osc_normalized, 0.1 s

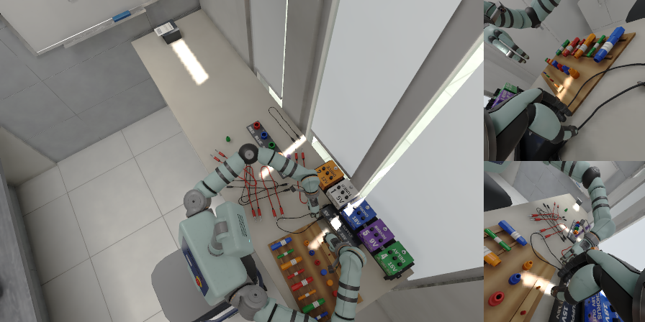R 518 -203 152, 0 0 -100, 17 99 0, 18, tips 13 24 104, 18 55 105, 4 55 105. L 566 -33 50, 0 0 -100, 20 98 0, 18, tips 13 -24 105, 18 -55 106, 3 -55 105. Base. Camera 182 -283 1509, 15 40 -90, 86 -50 -8

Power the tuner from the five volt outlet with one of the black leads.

[0.000, 0.000, 0.000, 0.000, 0.000, 0.000, 0.54, 0.000, 0.000, 0.000, 0.000, 0.000, 0.000, 0.000, 0.000, 0.000, -0.003, 0.004, -0.038, -0.008, -0.009, 0.014, 0.56, 0.000, 0.000, 0.000, 0.000, 0.000, 0.000, 0.000, 0.000, 0.000, 0.000, 0.000, 0.000]
